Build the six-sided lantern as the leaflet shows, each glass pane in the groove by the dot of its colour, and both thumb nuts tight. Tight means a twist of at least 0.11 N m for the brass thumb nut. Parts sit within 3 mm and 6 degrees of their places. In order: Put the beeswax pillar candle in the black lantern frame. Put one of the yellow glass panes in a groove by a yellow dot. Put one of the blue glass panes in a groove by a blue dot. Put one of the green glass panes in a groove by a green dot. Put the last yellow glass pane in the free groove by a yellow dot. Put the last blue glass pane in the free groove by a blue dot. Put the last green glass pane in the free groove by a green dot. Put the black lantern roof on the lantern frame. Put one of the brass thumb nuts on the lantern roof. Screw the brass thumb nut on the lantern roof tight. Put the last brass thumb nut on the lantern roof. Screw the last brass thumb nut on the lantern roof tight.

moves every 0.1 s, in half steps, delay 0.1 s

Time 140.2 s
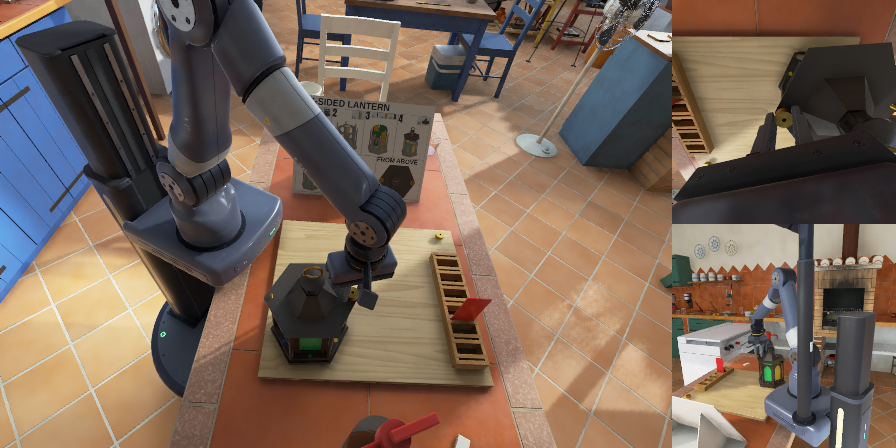C549 R518642326498600501402498481023e464531361

R498500500496610501500
R500500500497612503500
R500500500497610503500
R500498500497608503500
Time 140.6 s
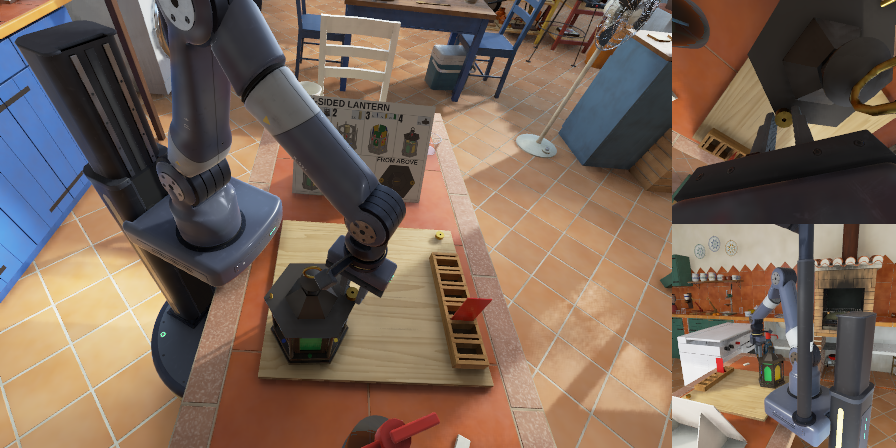C549 R518642326498600500420498559023e464531362

R500498500496610501500
R500498500496610501500
R500498500498608500500
R500498500496610499500
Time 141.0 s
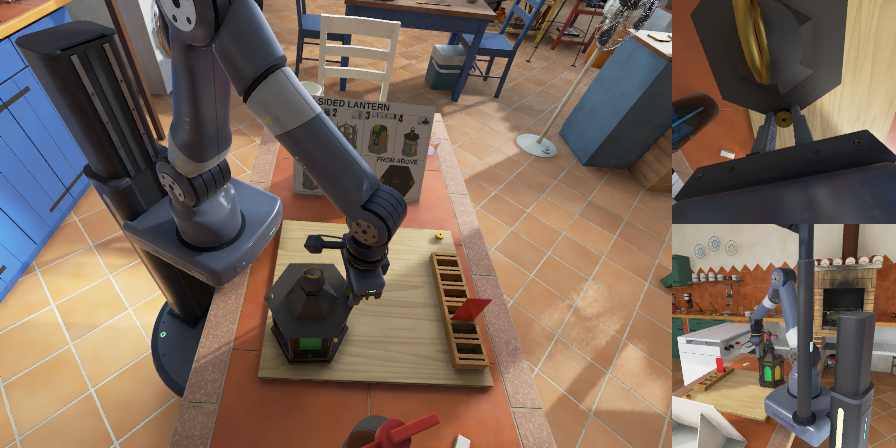C549 R518642326497600500489500599023e465531362

R500498500496608499500
R500498500496608501500
R500498498496610501500
R500498498496610501500
